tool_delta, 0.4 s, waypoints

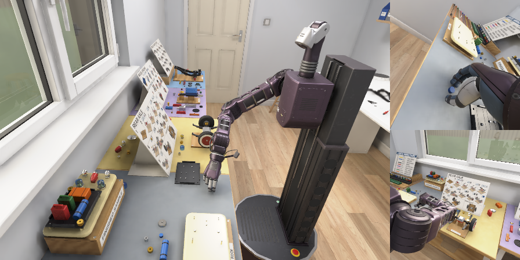R 105 722 753, 0 100 0, -37 0 -93, 26, tips 12 20 104, 20 58 105, 5 58 105, -8 34 56, -18 33 50. Base. Camera 734, 2 50 86, 100 -3 0

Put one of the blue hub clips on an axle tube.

R499500501500500500478t500506500i500493500m500492500r500500500l500500500 B500500500
